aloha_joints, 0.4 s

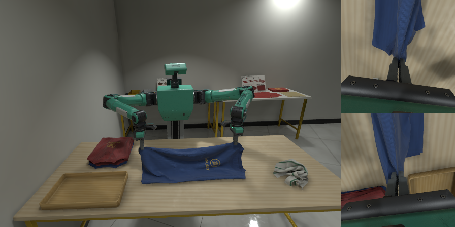R joints 105 41 -105 88 -80 84 -44, 662 -242 194, 4 1 -100, 100 0 4, 4. L joints 112 50 -115 87 103 -82 -56, 656 360 195, 4 1 -100, -100 0 -4, 4. Torso joints 586. Base. Camera 1684 -63 797, -94 1 -35, 2 100 -3
[1.961, 0.874, -1.999, 1.527, 1.790, -1.427, -0.976, 0.04, 1.841, 0.708, -1.824, 1.539, -1.390, 1.465, -0.770, 0.03, 0.586, 0.000, 0.000, 0.000]

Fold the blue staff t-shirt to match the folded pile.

[1.936, 0.983, -2.024, 1.722, 1.684, -1.326, -0.873, 0.00, 1.816, 0.788, -1.868, 1.734, -1.494, 1.364, -0.648, 0.00, 0.586, 0.000, 0.000, 0.000]
